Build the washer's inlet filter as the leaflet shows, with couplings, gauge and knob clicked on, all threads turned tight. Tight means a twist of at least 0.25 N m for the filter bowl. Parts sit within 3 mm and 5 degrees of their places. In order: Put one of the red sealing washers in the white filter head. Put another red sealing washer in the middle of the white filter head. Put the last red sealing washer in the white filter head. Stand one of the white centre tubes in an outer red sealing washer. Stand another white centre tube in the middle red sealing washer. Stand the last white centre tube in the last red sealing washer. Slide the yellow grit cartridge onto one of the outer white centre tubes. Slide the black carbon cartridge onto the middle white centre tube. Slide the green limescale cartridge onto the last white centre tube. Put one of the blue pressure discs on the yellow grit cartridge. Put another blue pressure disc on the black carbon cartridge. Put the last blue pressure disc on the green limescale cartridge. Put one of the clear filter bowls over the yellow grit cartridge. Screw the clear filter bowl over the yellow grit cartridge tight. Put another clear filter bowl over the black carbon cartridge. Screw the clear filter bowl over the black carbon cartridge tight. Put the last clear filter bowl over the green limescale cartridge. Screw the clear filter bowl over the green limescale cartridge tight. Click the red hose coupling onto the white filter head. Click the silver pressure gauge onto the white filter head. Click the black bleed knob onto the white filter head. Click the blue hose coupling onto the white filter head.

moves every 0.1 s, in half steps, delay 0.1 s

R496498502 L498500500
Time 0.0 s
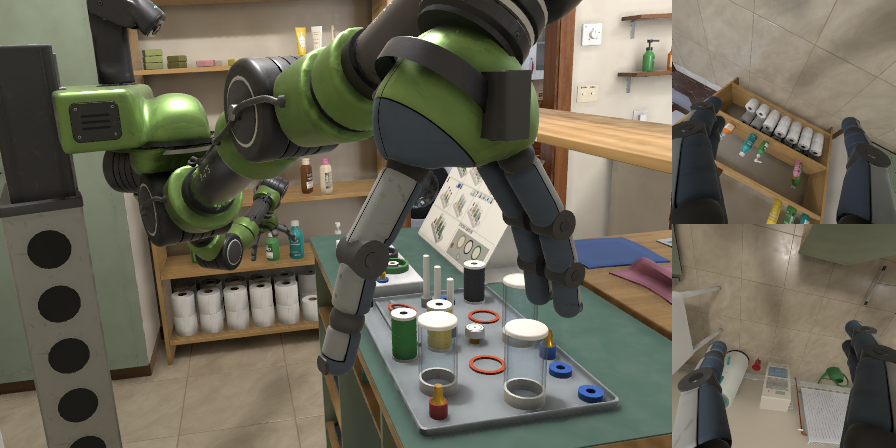C515 R516535329500600500590500544126t500425646i512574647m488574647e486510404 L440646728515588546413533464126t500575645i512426647m488426647e415618634

R498496502 L498498500
R498490502e502494500 L498494500e500492500
R498484500e502488500 L498486502e500484500
R496476500e500476500 L498478502e500476500
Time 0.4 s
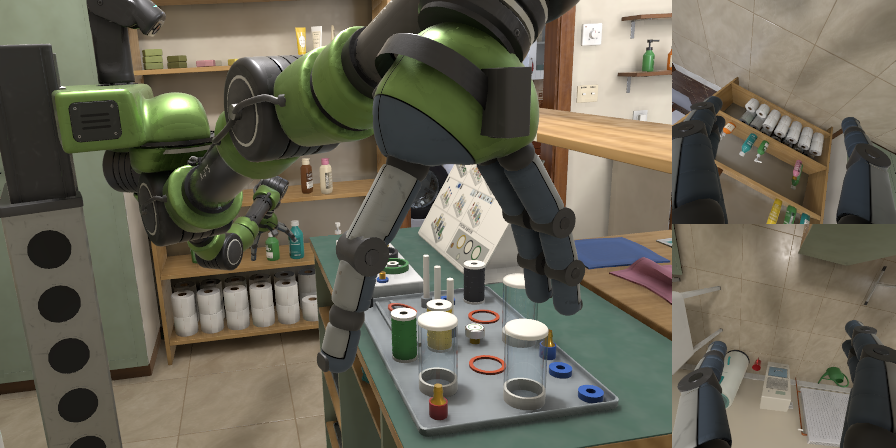C515 R516535329500600500590500544126t500425646i512574647m488574647e486510404 L440646728515588546413533464126t500575645i512426647m488426647e415618634

R496468500e500470500 L498470502e500468500
R496460502e500462500 L498462500e500462500
R498452502e502456500 L498452500e500454500
R498444500e502456498 L498446500e500448502
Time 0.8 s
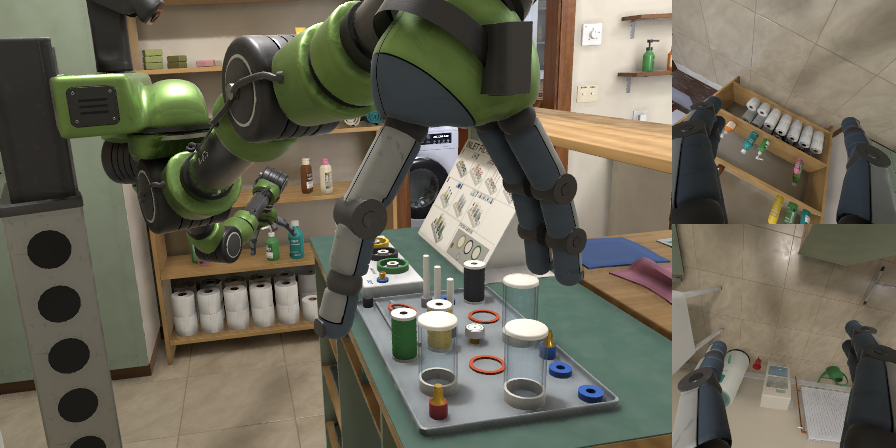C515 R515529329500600500590500544126t500425646i512574647m488574647e486505404 L440640728515588546413533464126t500575645i512426647m488426647e415613634

R498438500e504454498 L498438500e502442502
R496430500e502450498 L498432502e502440504
R496434500e502446500 L498434502e502440502
R496434500e502444500 L498436502e502440502
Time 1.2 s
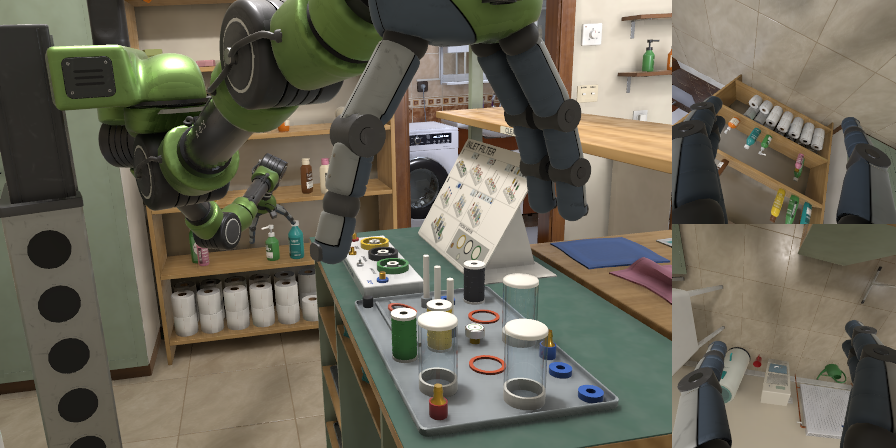C515 R516518329500600499589500545126t500425646i512574647m488574647e487497404 L440629728515588546413533464126t500575645i512426647m488426647e415604634

R498440500e502444500 L498442500e500442500
R498438500e502442502 L498442500e500442500
R498440500e500442502 L498442500e500442500
R498440500e500442502 L498442500e500442500
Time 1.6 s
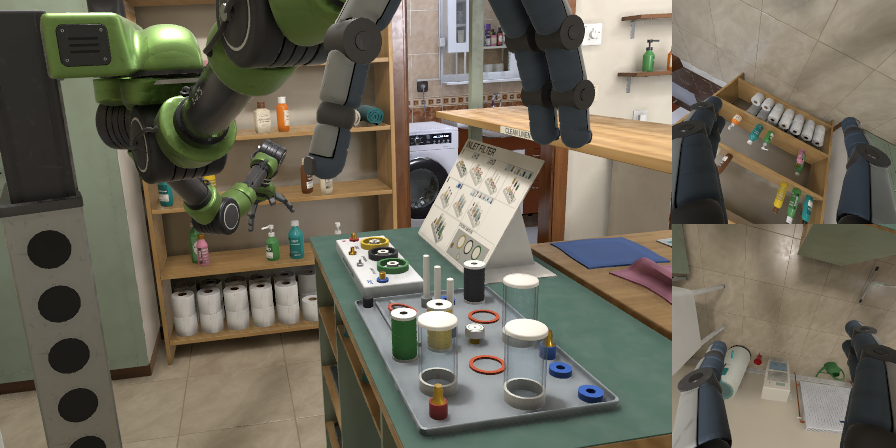C515 R515509329500600499589500545126t500425646i512574647m488574647e487487403 L440620728515588546413533464126t500575645i512426647m488426647e415593634

R498438500e500442502 L496440500e500442502
R498436500e500442502 L496440500e500442502
R496440500e500442502 L498444502e500442500
R496440500e500442500 L498444502e500442500
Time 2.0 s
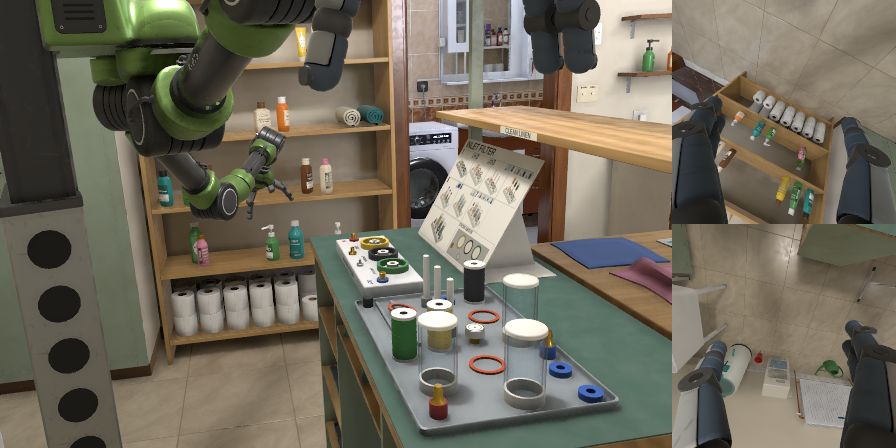C515 R516498329500600499589500545126t500425646i512574647m488574647e487477403 L440609728515588546413533464126t500575645i512426647m488426647e415583634

R496440500e500442500 L498442502e502442502
R498438500e500442502 L498440500e502442502
R498438500e500442502 L498438500e502442502
R498440500e502442502 L498442500e500442500
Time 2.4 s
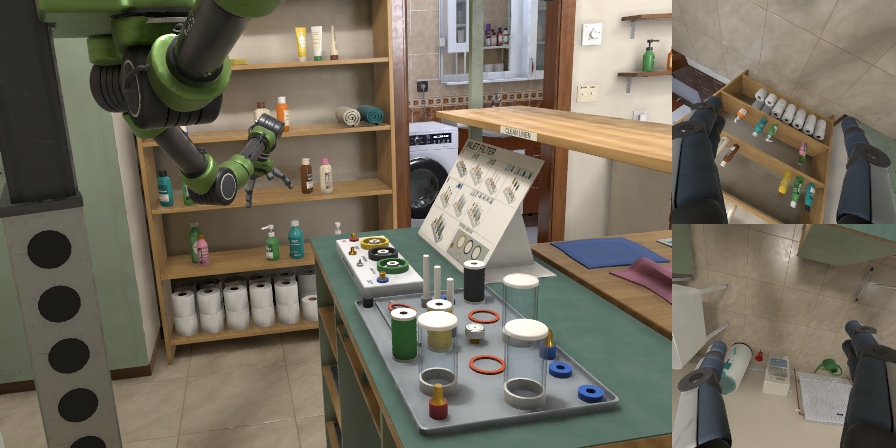C515 R515488329500600499589500545126t500425646i512574647m488574647e487467403 L440599728515588546413533464126t500575645i512426647m488426647e415573634

R498440500e500442502 L498442500e500442500
R498440500e500442502 L498442502e500442500
R496438500e500442502 L496440502e500442502
R496438500e500442502 L496440502e500442502
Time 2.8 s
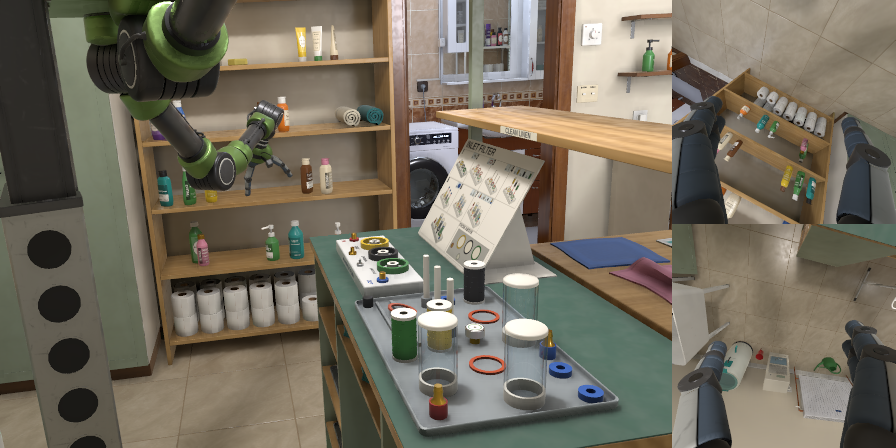C515 R516478329500600499589500545126t500425646i512574647m488574647e487457403 L440589728515588546413533464126t500575645i512426647m488426647e415563634

R496438500e500442502 L496442500e500442502
R496438500e500442502 L498442500e502442500
R498440500e500442502 L498442500e502442500
R498438500e502442502 L498440500e502442502
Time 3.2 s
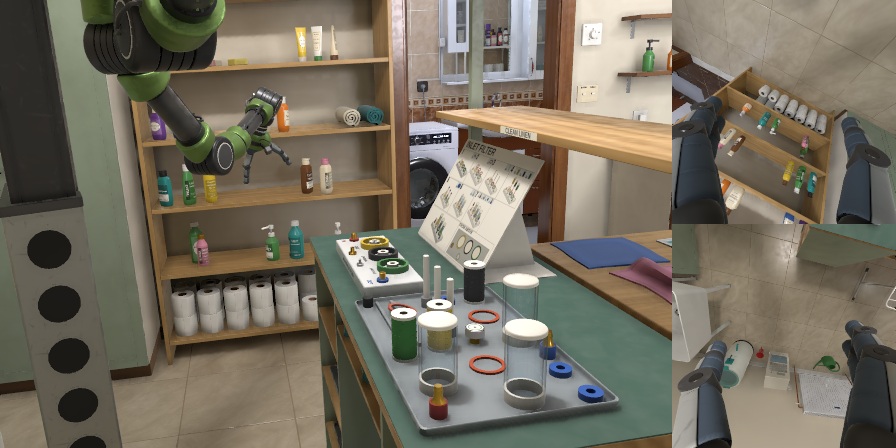C515 R515469329500600499589500545126t500425646i512574647m488574647e487447403 L440580728515588546413533464126t500575645i512426647m488426647e415553634

R498440500e502442502 L498442502e500442502
R496438500e500442502 L498442502e500442502
R496440500e500442502 L498442502e500442502
R496438500e500442502 L496440500e500442502
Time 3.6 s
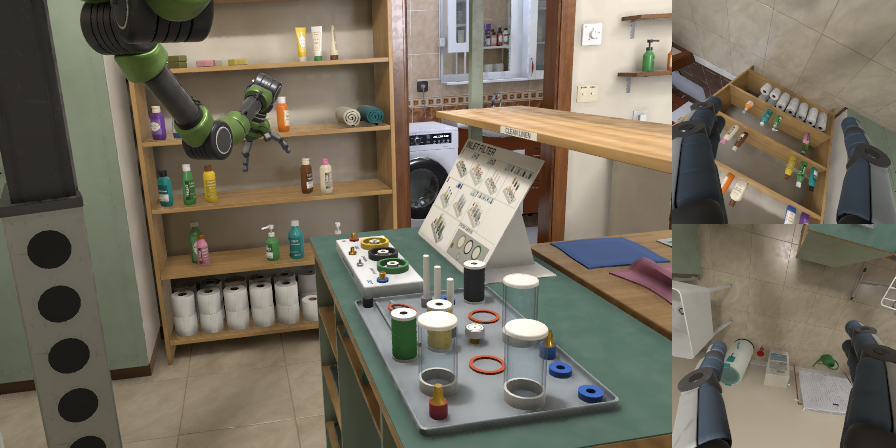C515 R516458329500600499589500545126t500425646i512574647m488574647e487437403 L440569728515588546413533464126t500575645i512426647m488426647e415543634

R496438500e502442502 L496440500e500442502
R498438500e502442502 L496442500e500442500
R498440502e502442502 L498442502e502442502
R498440502e502442502 L498444502e502442502
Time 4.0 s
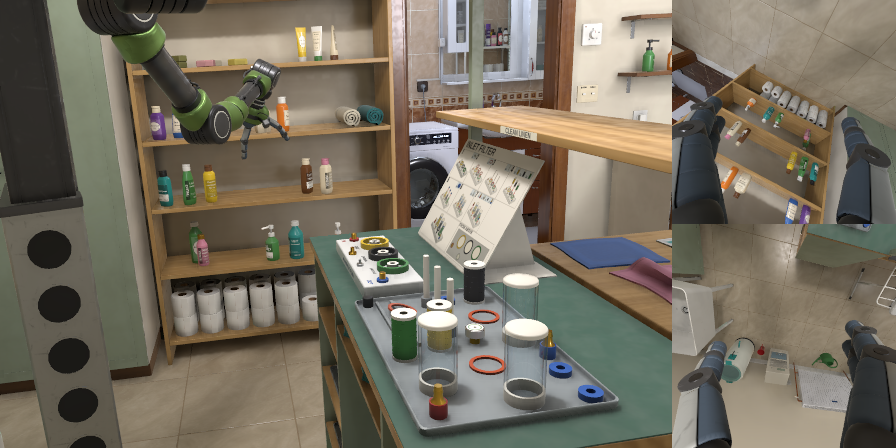C515 R516448329500600499589500545126t500425646i512574647m488574647e487427403 L440559728515588546413533464126t500575645i512426647m488426647e415533634

R496444500e500440502 L498446502e500442500
R496448500e498436504 L498450500e500444498
R496456500e498438504 L496458500e500452498
R496464500e500452504 L496466500e500462500
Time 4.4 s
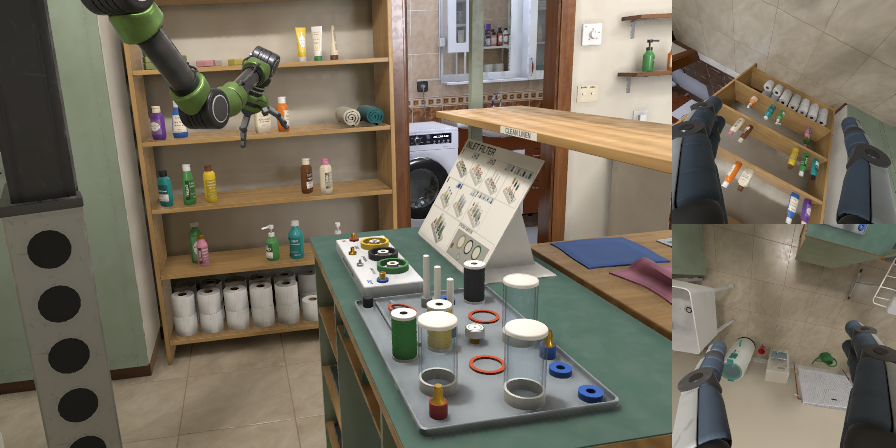C515 R516439329500600500590500544126t500425646i512574647m488574647e487417404 L440550728515588546413533464126t500575645i512426647m488426647e415524634

R496474502e500468502 L496476502e500474500
R496480502e500482502 L498484502e502482502
Re500492502 L498490502
hold
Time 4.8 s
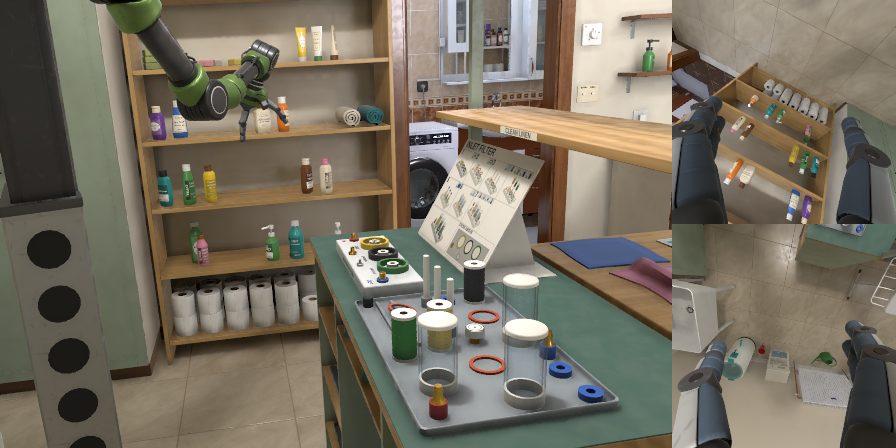C515 R516435329500600500590500544126t500425646i512574647m488574647e486410404 L440546728515588546413533464126t500575645i512426647m488426647e415518634

hold
R509520489496498498500t500501500i500499500m500499500e513538489 L498502498500502500500
R524546478492494495500t500510500i500490500m500490500e526582478 L498506494502506500500
R542578469488490495500t500512500i500488500m500488500e536622475 L501512490504510500500
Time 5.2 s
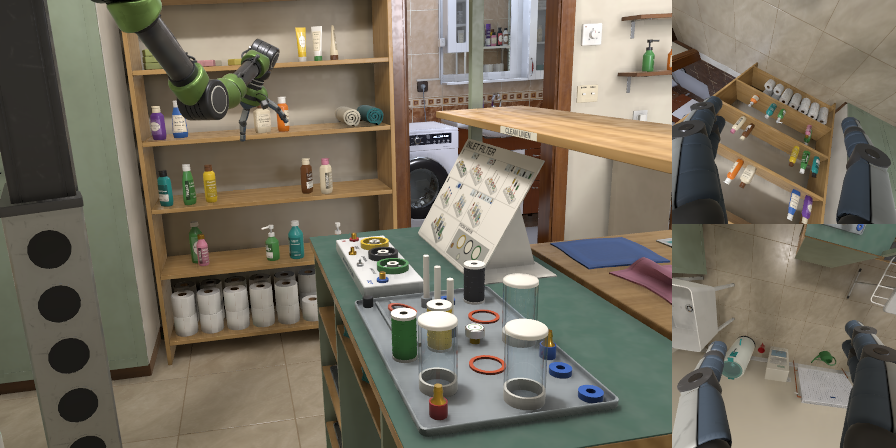C515 R516435329500600499589500545126t500425646i512573647m488573647e487411404 L440546728515588546413533464126t500575645i512426647m488426647e415518634

R557598468486486495500t500511499i500489499m500489499 L503514484506512502500
R564612473486484493500t500510499i500490499m500490499 L504518480506514502500
R565616485486482493500t500511500i500489500m500489500 L504522478506516502500
R566616499486482493500t500512500i500488500m500488500 L502524478506516502500
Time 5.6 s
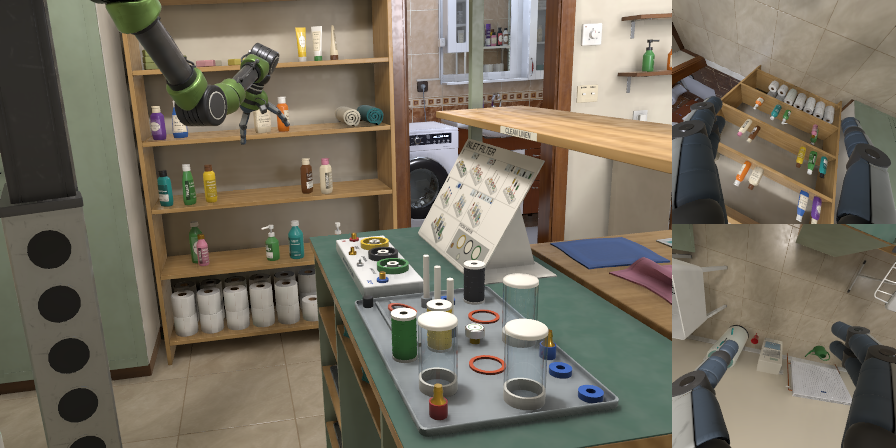C515 R527453323504600492585501552100t500441645i512558646m488558646e493432400 L441549726517586547410533472126t500575645i512426647m488426647e414521630

R563614513486482493500t500512500i500488500m500488500 L502524478506518502500
R564614525488482493500t500512500i500488500m500488500 L500526474506518504500
R564612535490480495500t500512500i500488500m500488500 L500524472506518504500
R565610547492480495500t500512500i500488500m500488500 L498524468504518504500
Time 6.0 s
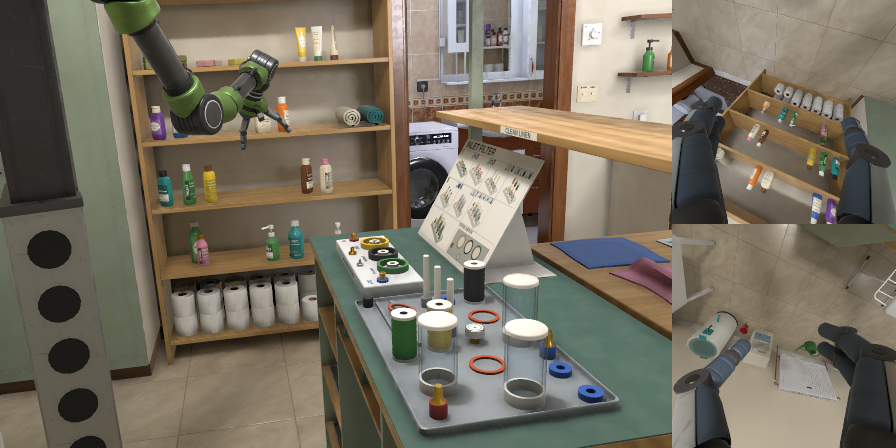C515 R539473325509598485579502561071t500455645i512543647m488543647e498455402 L442553721520585548407532483126t500575645i512426647m488426647e412526624

R562608555492480495500t500505500i500496500m500496500 L499524464504518506500
R559604565494480496500t500516497i500488498m500488498 L497524462502518506500
R555602570494480498500t500503500i500498500m500498500 L495524460502518506500
R552596578496480498500t500515497i500488498m500488498 L491526455502518506500
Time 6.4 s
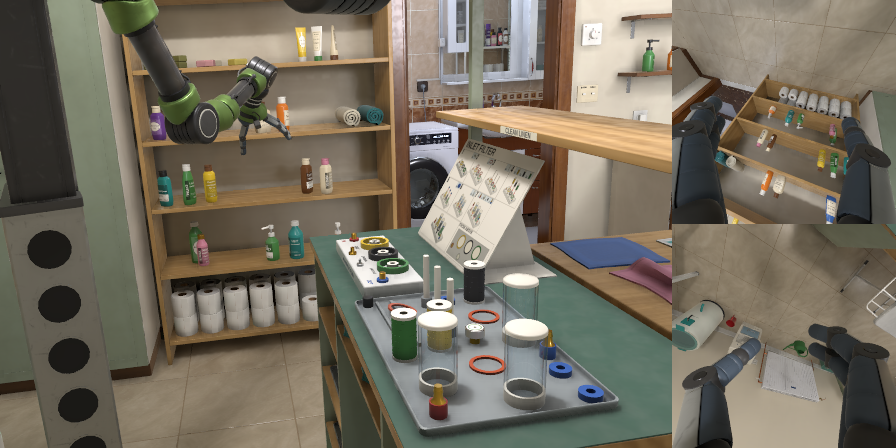C515 R550492334513598482572503570047t500469644i512532646m488532646e501475410 L442557715523585547404529494126t500575645i512426647m488426647e410531617

R550594586496480498500t500496501i500502501m500502501 L490526451499516508500
R547590590498480498500t500495501 L488524449499516508500
R545590596498480500500 L488522449497514508500
R541586599500478500500 L486522449497514508500
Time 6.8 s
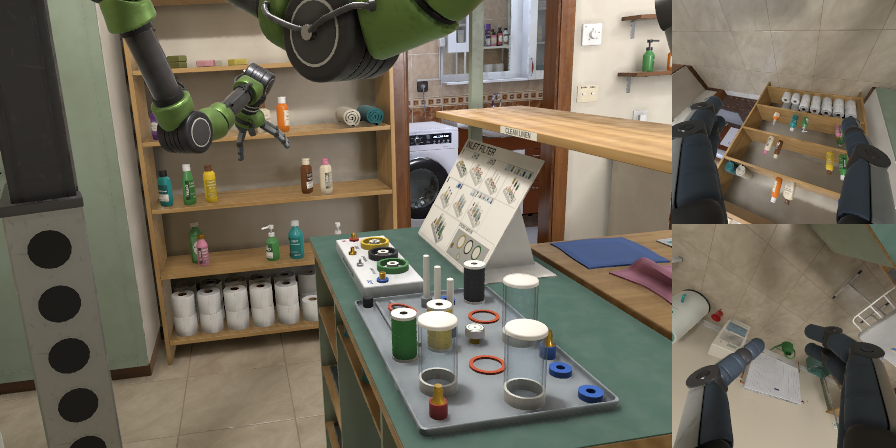C515 R559508348516597482563504578047t500468645i512532646m488532646e502492420 L441561707523586545403525503126t500575645i512426647m488426647e407535609

R538584603500478500500 L486522451495512508500
R534580605502478500500 L484520451495510508500
R530578609502480502500 L482518450493510508500
R524576612502478502500 L480518448493510508500
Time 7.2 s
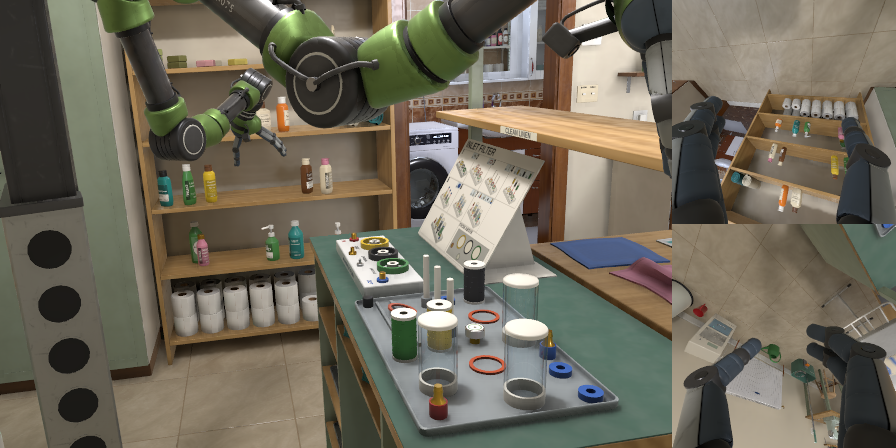C515 R566523365518597484553504585050t500466645i512533647m488533647e501505432 L439565698522588542402520509126t500575645i512426647m488426647e404538602

R521574614502478502500 L480518448491508507500
R517572616502478502500 L480516448492508505500
R513570617504478504500 L480514448492508505500
R509568619504478504500 L478514448491506507500
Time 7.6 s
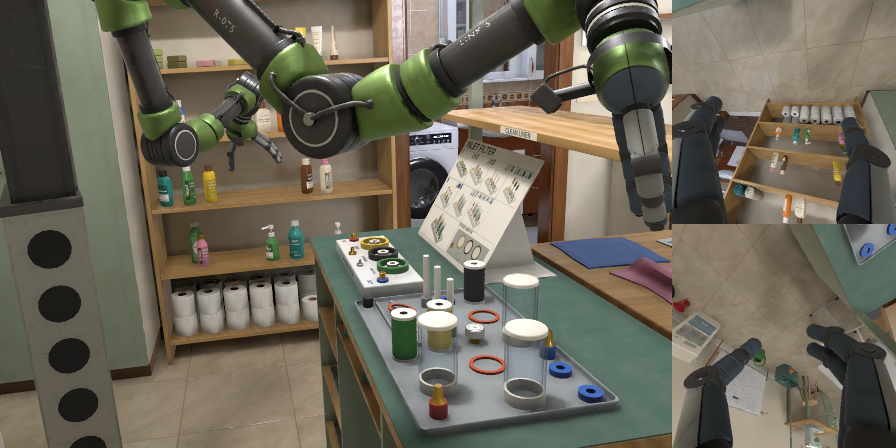C515 R570536384518597487541504591050t500466645i512533647m488533647e498516443 L436568689521591537402517514126t500575645i512426647m488426647e401540595

R505566621504478506500 L478514448491506507500
R501566620504478506500 L478514450491506507500
R495564622504478506500 L476512448489506507500
R491564622506478506500 L476510450489504507500
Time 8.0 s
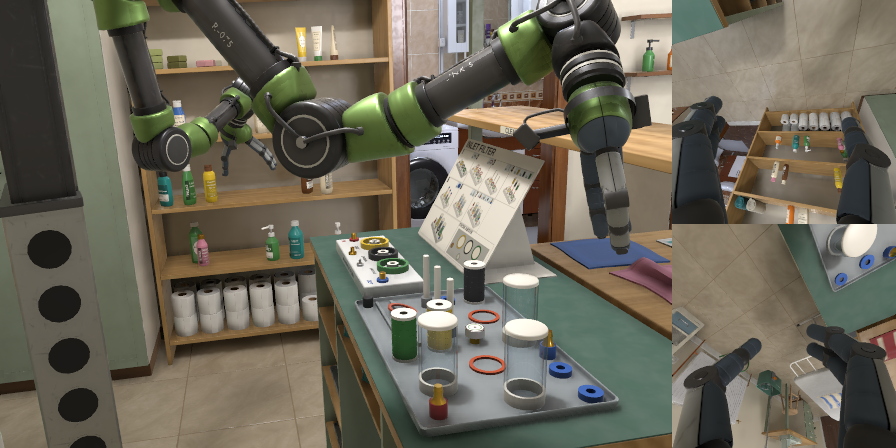C515 R572546402517598490531504595050t500466645i512533647m488533647e493524454 L433570681518593532402514516126t500575645i512426647m488426647e398542589

R487562623506476506500 L476510448489504507500
R481562623505476508500 L478508448490504505500
R477560623503476508500 L478508448490504505500
R473560620503476508500 L478506452490504505500
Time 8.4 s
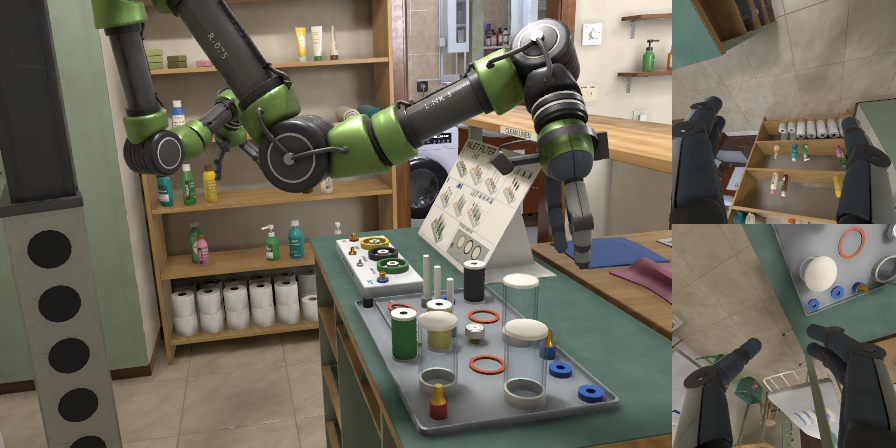C515 R569558426513599495515503599050t500466645i512533647m488533647e486530464 L429572671515596525402510518126t500575645i512426647m488426647e395543584

R467558620503476510500 L477506454492504505500
R463558620503476510500 L481504460492504505500
R457556617503474512500 L483504463492502505500
R453554611503476512500 L484502469
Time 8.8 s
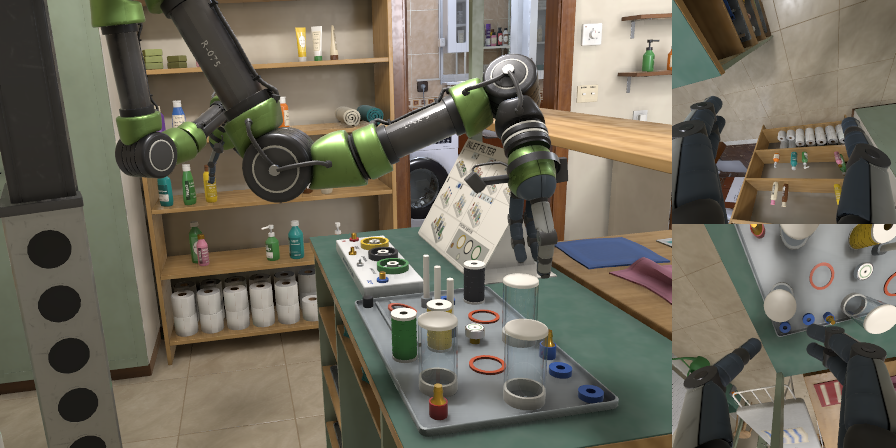C515 R564569446508600498501502600050t500466645i512533647m488533647e478535471 L425573663512597520402508520126t500575645i512426647m488426647e393543579

R454548601503476510500 L484502473494502504500
R460540581503482508500 L488502477
R467530560502486506500 L489500481496502502500
R477518534502492504500 L493500487
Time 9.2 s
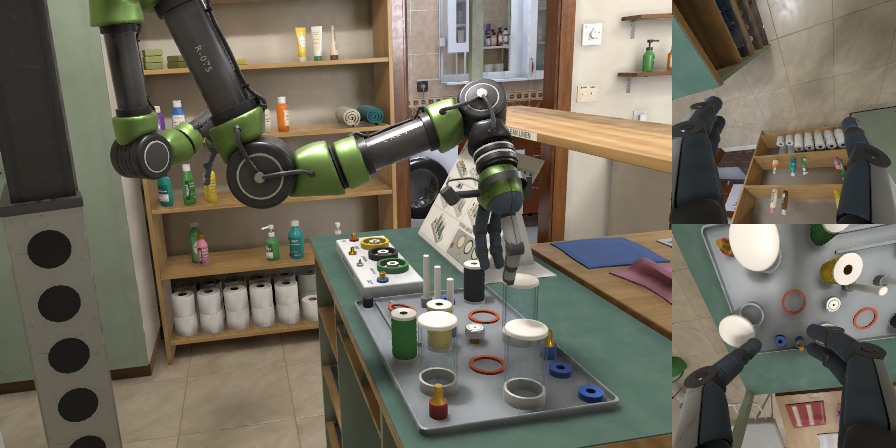C515 R557577463502600500488501599050t500466645i512533647m488533647e470538476 L423574659511598517402507521126t500575645i512426647m488426647e391543576

hold
hold
hold
R498498500
hold
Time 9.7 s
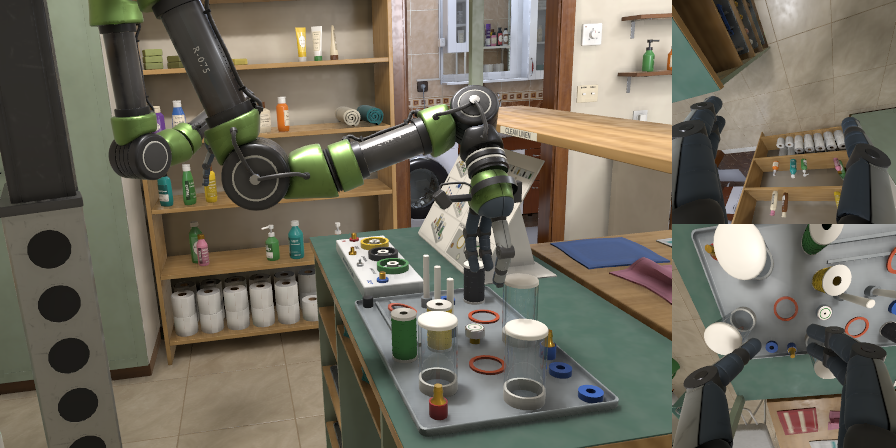C515 R555579466500600500486500599050t500466645i512533647m488533647e468539477 L423574658510598516402507521126t500575645i512426647m488426647e390543575

hold
hold
L496498498
R498498500
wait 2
R496526502500496500500
R496558502500492500500
R496588504500492500500
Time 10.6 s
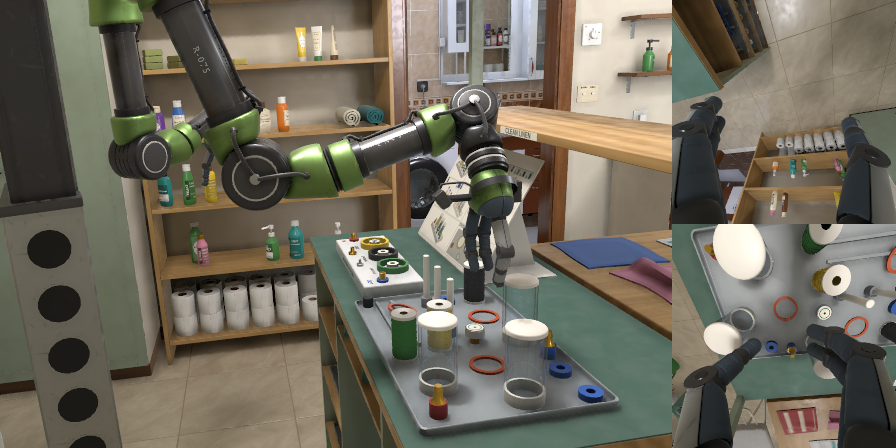C515 R555579466501600500485500599050t500466645i512533647m488533647e467539477 L423574657510598516402507521126t500575645i512426647m488426647e390543575

R498600504500492500500
R496592504
R496574502
R498544500
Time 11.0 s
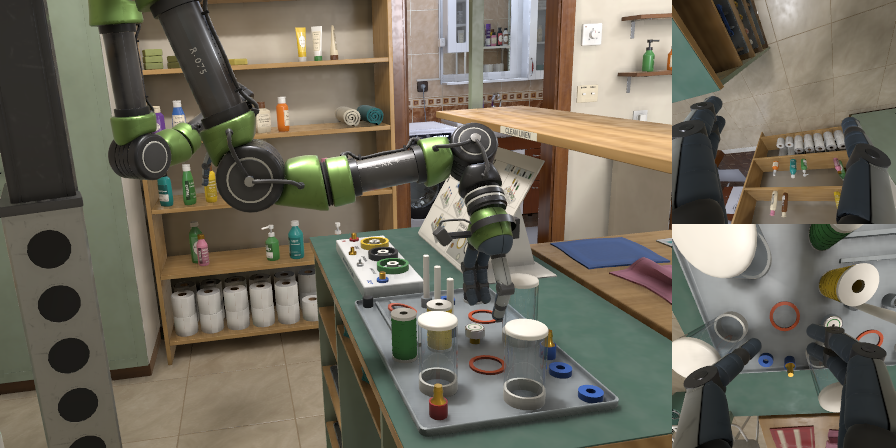C515 R555593467500600500481500598050t500466645i512533647m488533647e465540478 L422574657510598516402507521126t500575645i512426647m488426647e390543575

R498520500
hold
hold
hold
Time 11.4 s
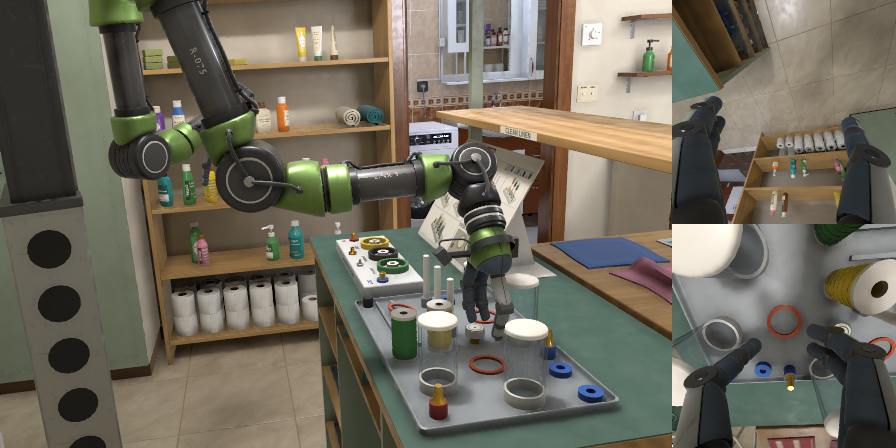C515 R555601467500600500481500598050t500466645i512533647m488533647e465540477 L423574657510598516402507521126t500575645i512426647m488426647e390543575

hold
R498520500
R500538500
R500550498
R500546498
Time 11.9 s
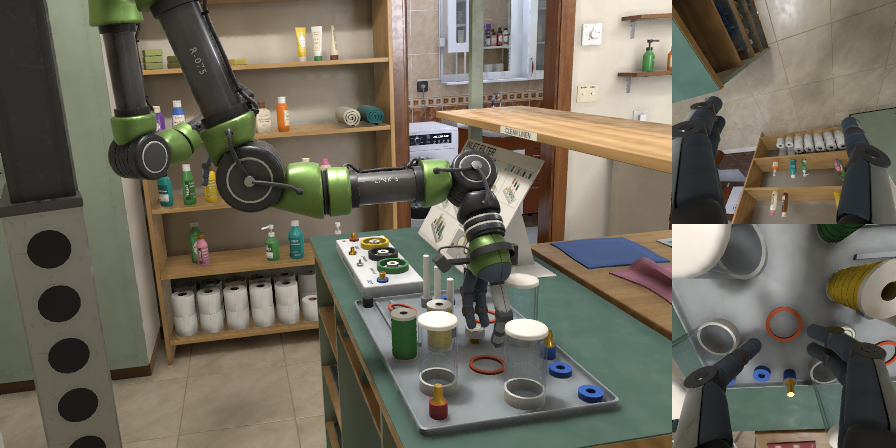C515 R555605467500600500481500598050t500466645i512533647m488533647e465540478 L422574657510598516402507521126t500575645i512426647m488426647e390543575

R498530498
R498514500
hold
hold
